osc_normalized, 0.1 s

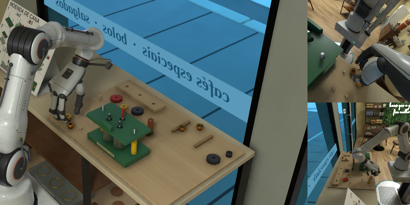R 439 209 79, 0 -1 -100, -99 -10 0, 43, tips 21 34 176, 33 98 178, 9 98 178, -14 57 94, -30 55 85. Base. Camera -379 -1063 1176, 58 58 -57, 73 -68 5

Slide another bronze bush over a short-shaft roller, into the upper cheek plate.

[0.001, 0.000, -0.069, 0.000, 0.000, 0.000, 0.52, 0.000, 0.000, 0.000, 0.000, 0.000, 0.000, 0.000, 0.000, 0.000, 0.000, 0.000, 0.000, 0.000, 0.000, 0.000, 0.000, 0.000, 0.000]
